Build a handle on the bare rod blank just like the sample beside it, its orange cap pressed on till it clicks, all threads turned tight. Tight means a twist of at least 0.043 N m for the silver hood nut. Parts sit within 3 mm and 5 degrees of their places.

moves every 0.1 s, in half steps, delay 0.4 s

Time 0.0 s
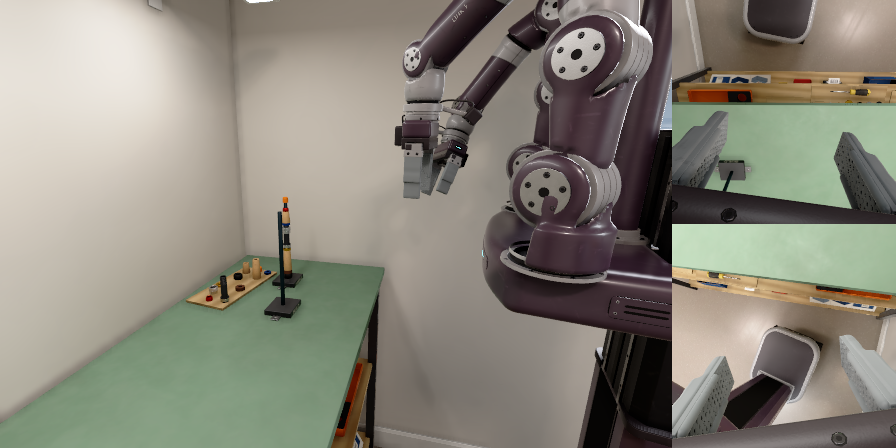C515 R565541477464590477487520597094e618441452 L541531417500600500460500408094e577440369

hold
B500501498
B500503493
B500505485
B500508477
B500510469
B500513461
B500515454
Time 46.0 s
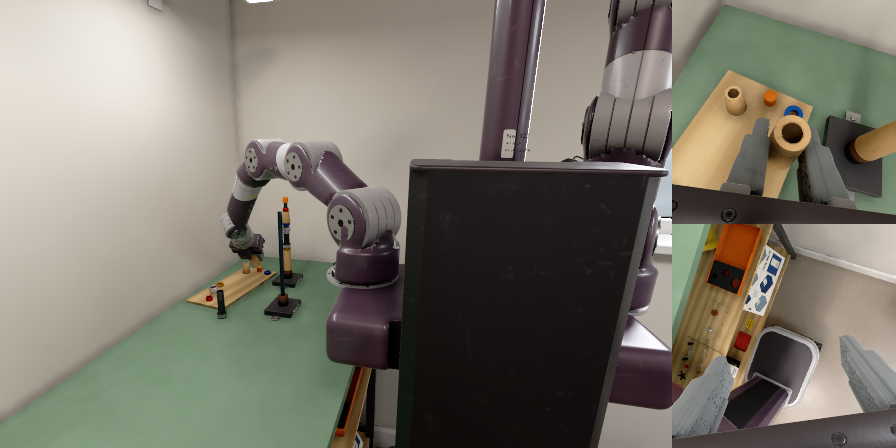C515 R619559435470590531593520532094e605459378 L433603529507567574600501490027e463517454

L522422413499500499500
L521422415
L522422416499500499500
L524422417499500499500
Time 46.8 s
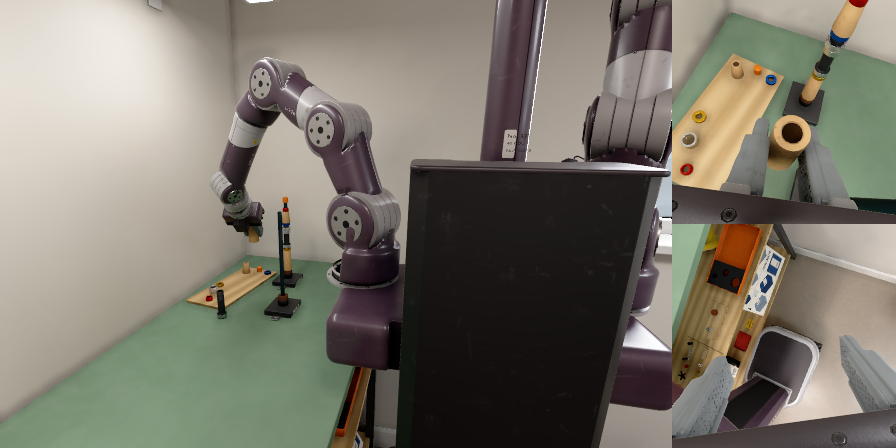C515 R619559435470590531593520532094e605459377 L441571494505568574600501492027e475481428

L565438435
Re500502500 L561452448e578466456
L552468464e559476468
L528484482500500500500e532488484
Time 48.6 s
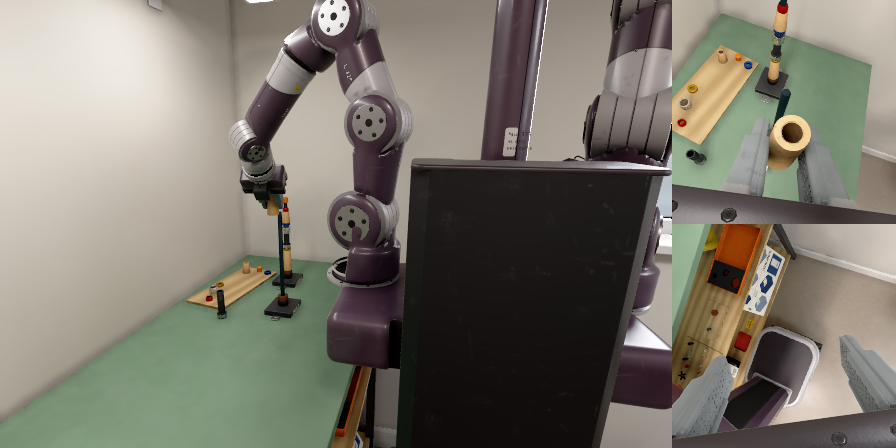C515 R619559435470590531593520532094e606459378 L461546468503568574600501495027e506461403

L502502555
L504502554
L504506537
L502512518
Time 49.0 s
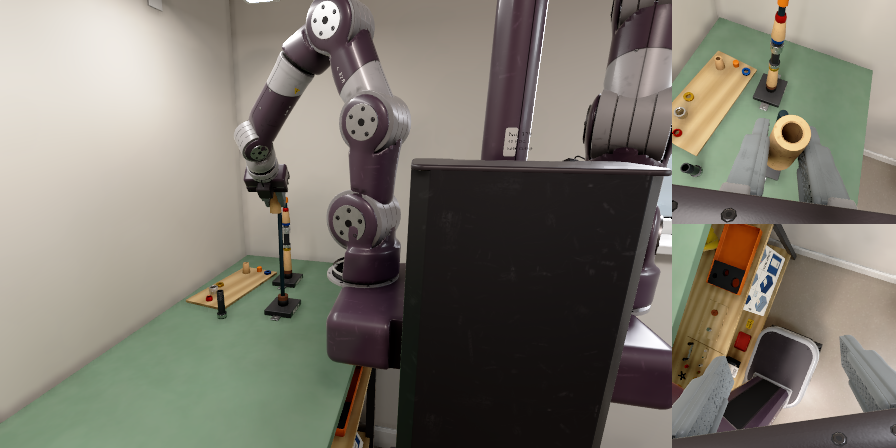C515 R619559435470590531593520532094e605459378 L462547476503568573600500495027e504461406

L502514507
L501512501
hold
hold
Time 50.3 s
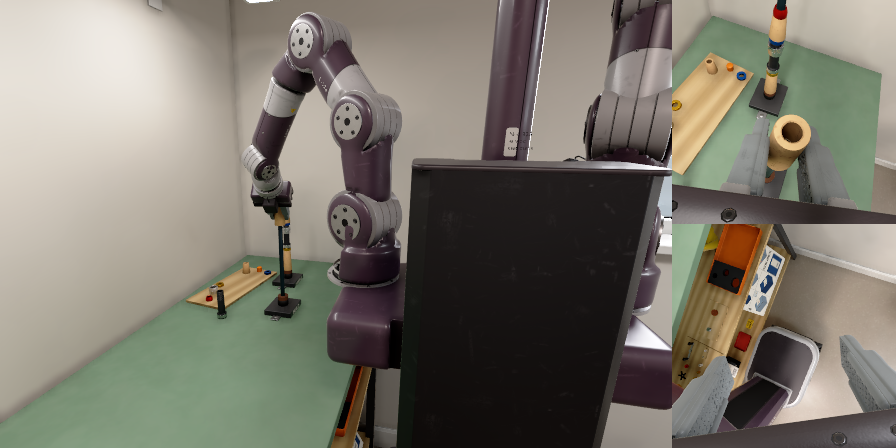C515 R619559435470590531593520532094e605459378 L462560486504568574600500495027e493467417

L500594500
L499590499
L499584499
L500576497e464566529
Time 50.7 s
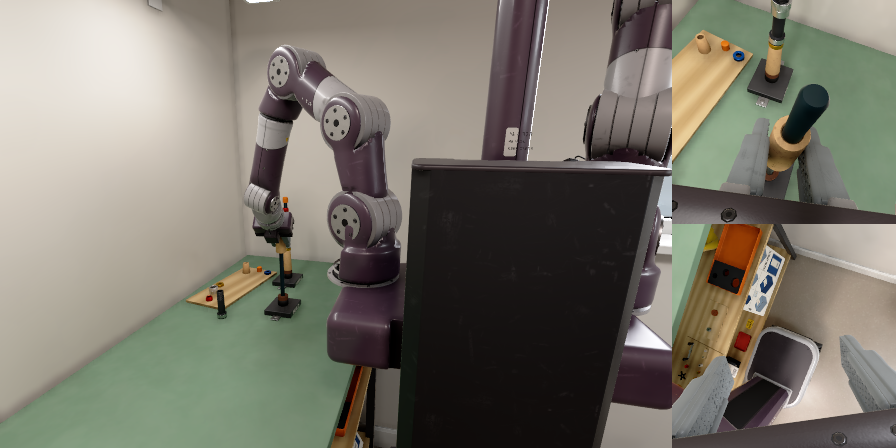C515 R619559435470590531593520532094e605459377 L462580486504568574600500495027e482478426

L500556500e474550522
L500536500e486532512
L500520497e492522506
L500514497e492514506
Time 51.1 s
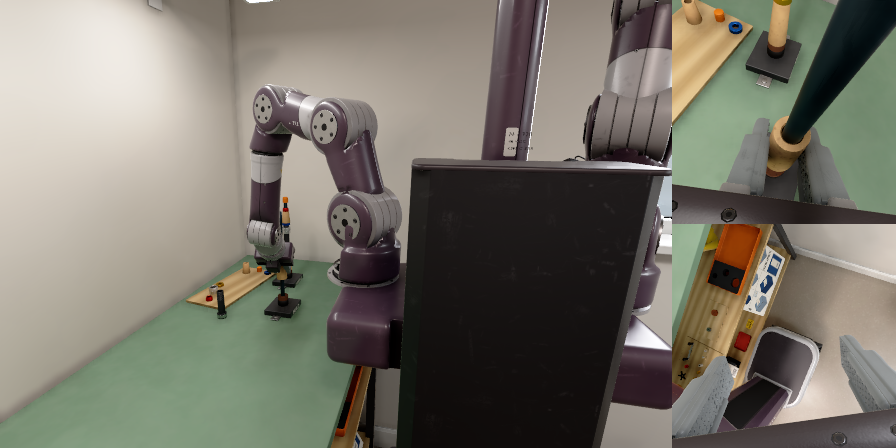C515 R619559435470590531593520532094e605459377 L462599486503568573600501495027e474494433

L500512500
L500512500
hold
hold
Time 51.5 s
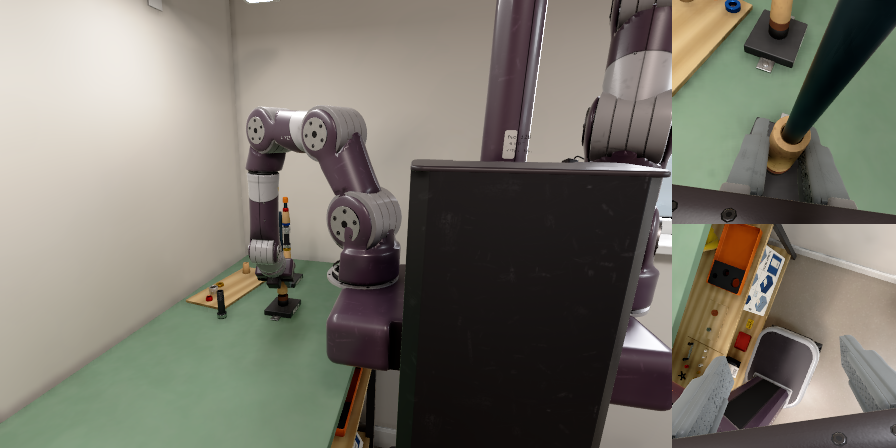C515 R619559435470590531593520532094e605460377 L462609486503568574600501495027e470502436

hold
L499502499499500499519
L499500499
L499498499
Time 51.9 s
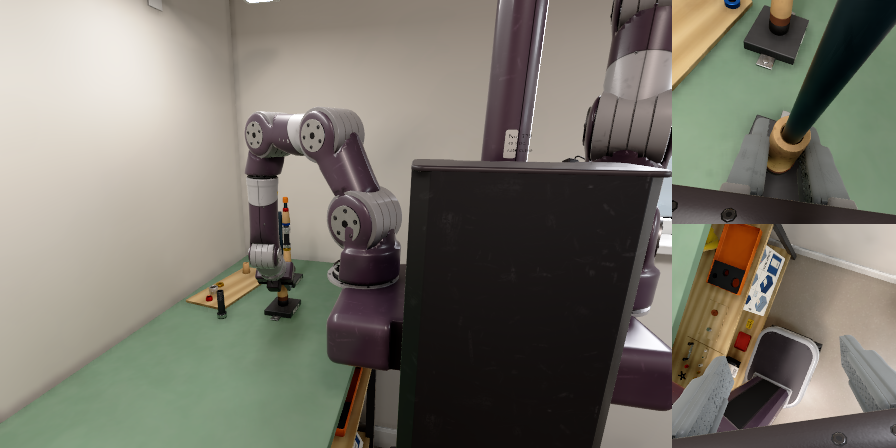C515 R619559435470590531593520532094e605460377 L462611486503567574600501495027e468504437

hold
hold
hold
hold
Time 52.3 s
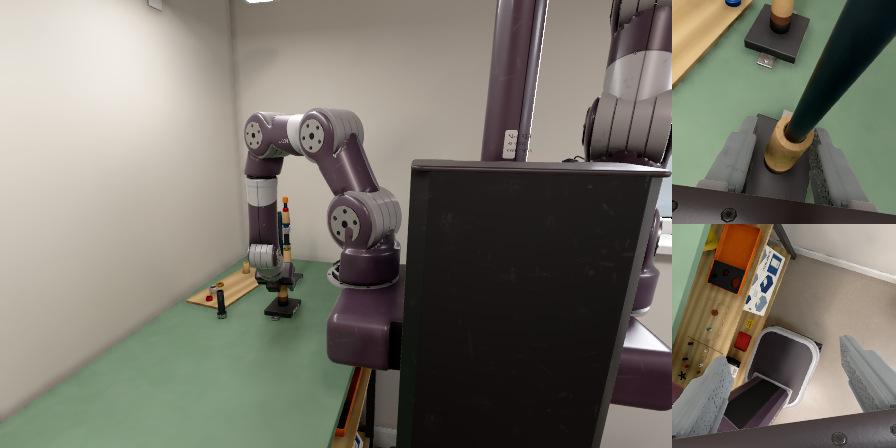C515 R619559435470590531593520532094e605460377 L461611486503568574600500495046e468504437

hold
L501488473500500500497
L498476448500498500500
L486460434500492500500
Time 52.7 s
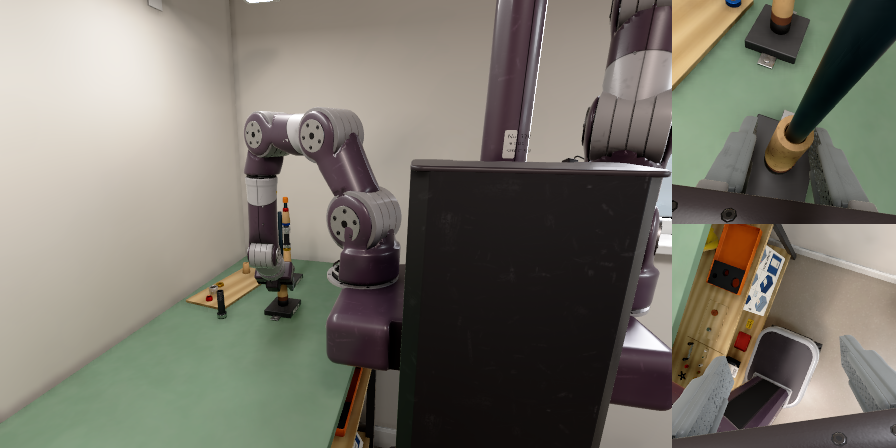C515 R619559435470590531593520532094e605460377 L461611486503568573600500495046e468503437

L471452438500488500500
L447458477500482500500
L428472520500480500500
L420490551500482500500
L423504562499486501500
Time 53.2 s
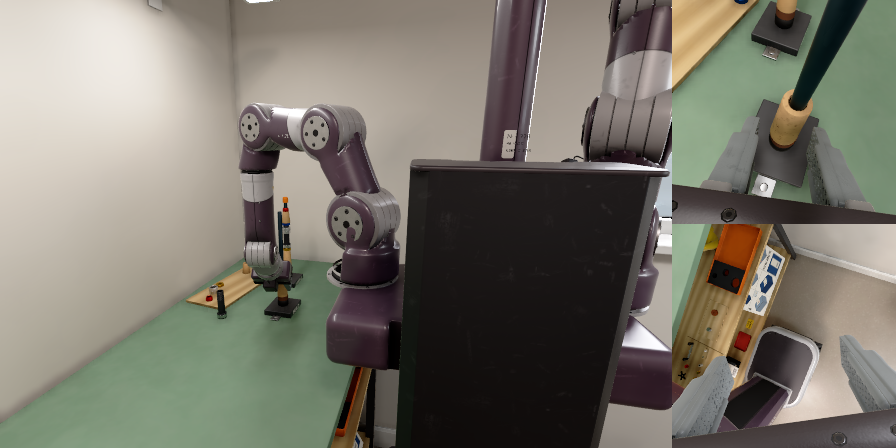C515 R619559435470590531593520532094e605460377 L460606478501568573600500498043e467499430

L428510566499490501500
L431512564501492501500
L435514562501492501500
L436514561500492503500
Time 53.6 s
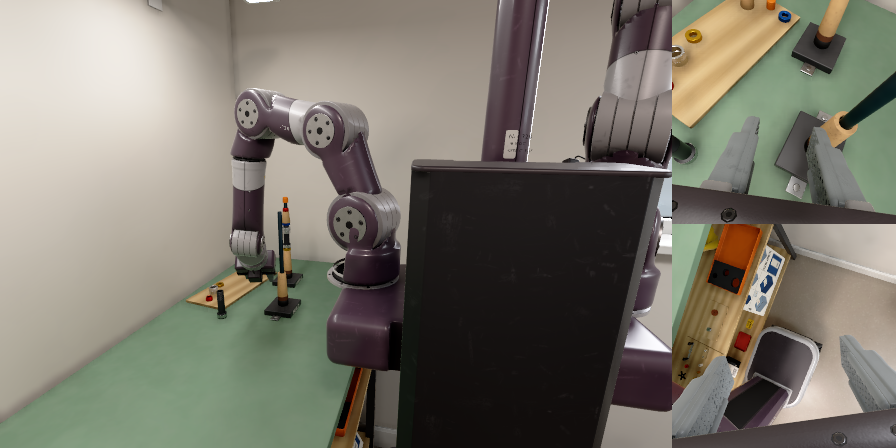C515 R619559435470590531593520532094e605460377 L447600479492568573599500510043e467495428

L438514562500492503500
L438514562501492501500
L438514562501492501500
L438516562
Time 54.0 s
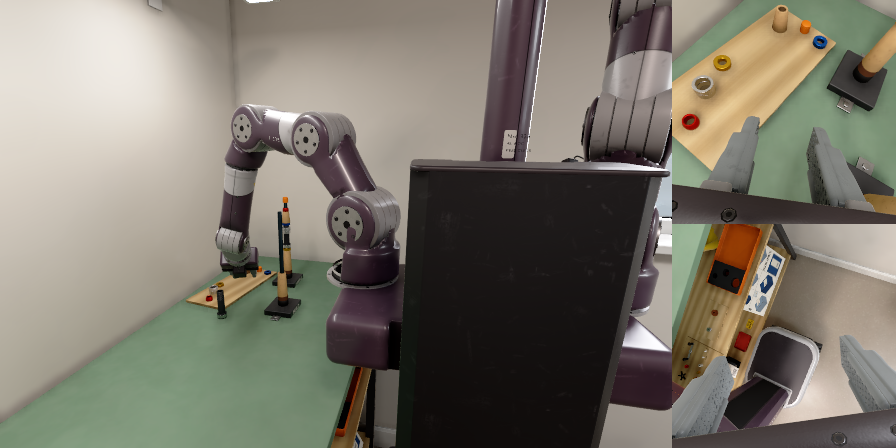C515 R619559435470590531593520532094e605460377 L432604492488568573599500516043e463501435

L438514562500494503500
L440514559500492503500
L447512552
L460508539501494501500
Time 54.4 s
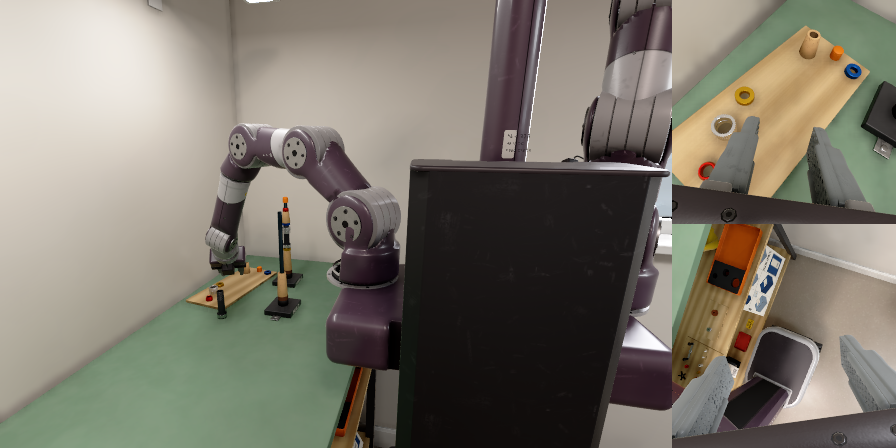C515 R619559435470590531593520532094e605460377 L418607506485568572598500521043e458510442

L476502522
hold
hold
hold
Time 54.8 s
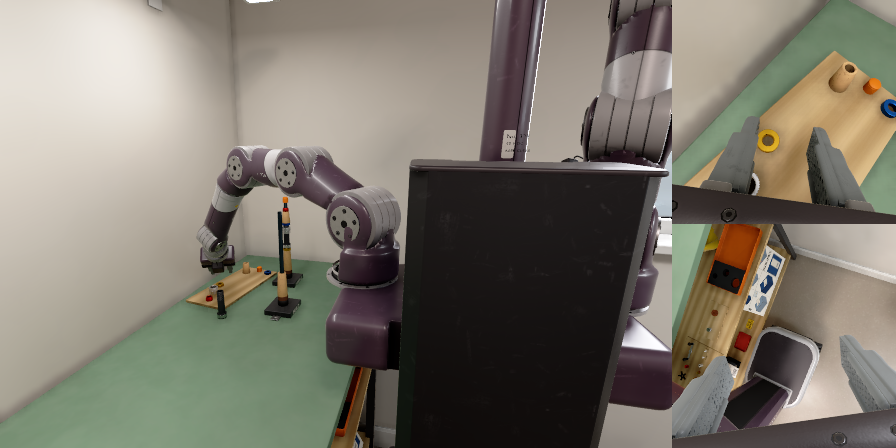C515 R619559435470590531593520532094e605460377 L406611518482568571597501524043e455522447

L501514499500500500500
L501532499
L503542497
L501540496
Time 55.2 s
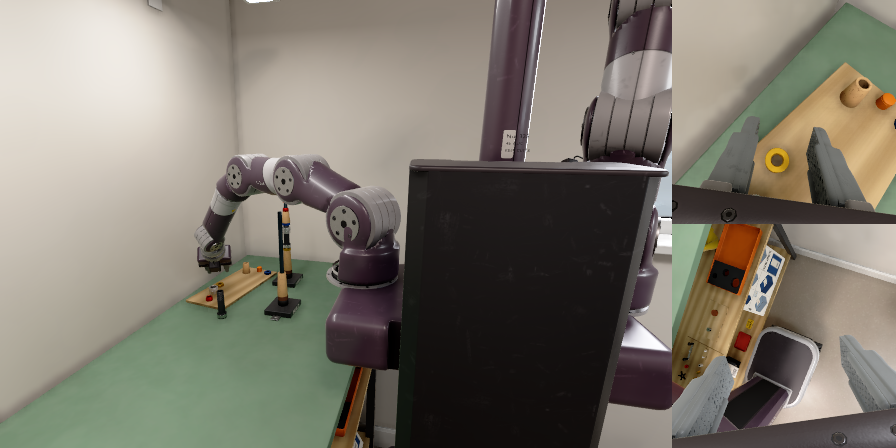C515 R619559435470590531593520532094e605460377 L403612521480568571597501526043e454525449

L500530497
L501520499
hold
L501500499
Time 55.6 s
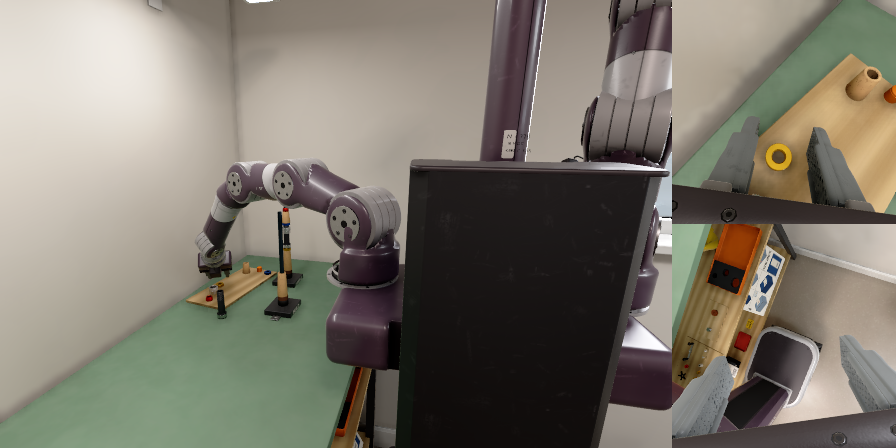C515 R619559435470590531593520532094e605460377 L403618521481568571597501526043e454530449

hold
hold
L501496499500500500472
hold
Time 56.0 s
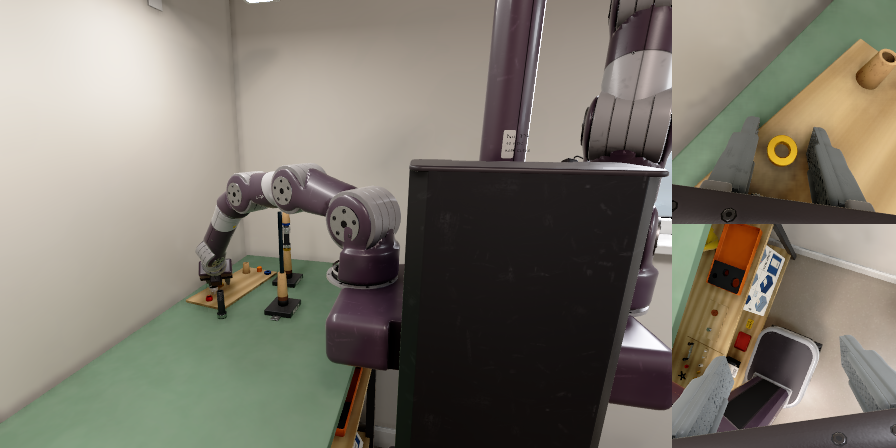C515 R619559435470590531593520532094e605460377 L403623521480568571597501526043e453535449

hold
hold
hold
hold
L503470497
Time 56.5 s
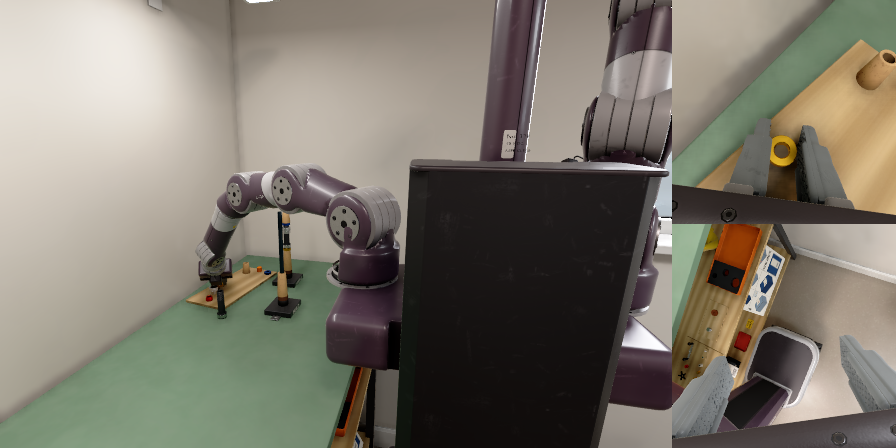C515 R619559435470590531593520532094e605460377 L403623521480568571597501526025e453535449

L507440493500502500500
L522420480500504500500
L540418464
L551416452500506500500
L560420446
L563424444499506499500
L563426444500508497500
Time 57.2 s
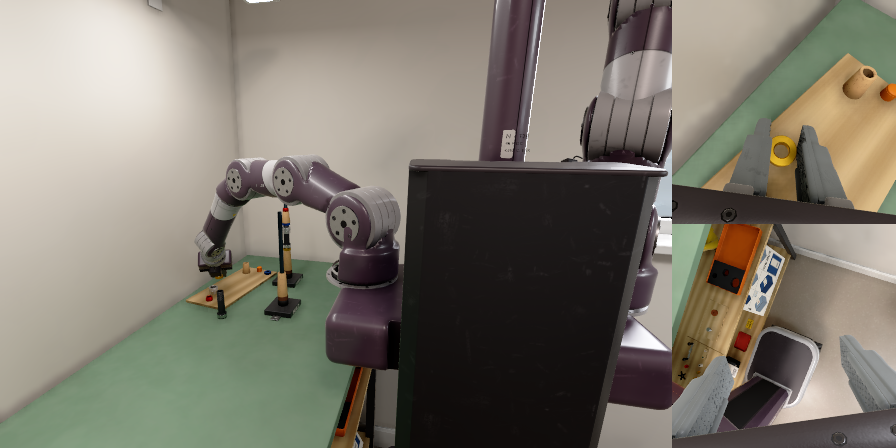C515 R619559435470590531593520532094e605460377 L404613519481567571597501525025e454525448

L561426442500508497500
L561426442499506499500
L563424444499506499500
L563426444499508499500
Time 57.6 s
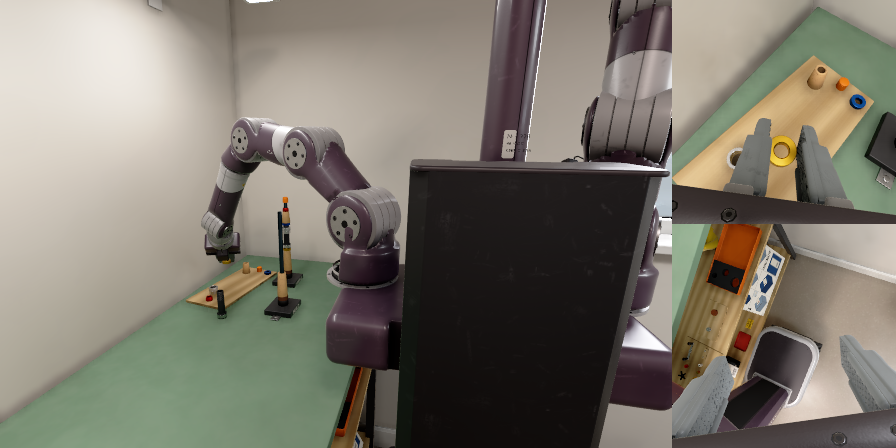C515 R619559435470590531593520532094e605460377 L415596509482567572597502523025e461504441

L561428445499508499500
L561428448500506497500
L561428448500508497500
L561430448499508499500
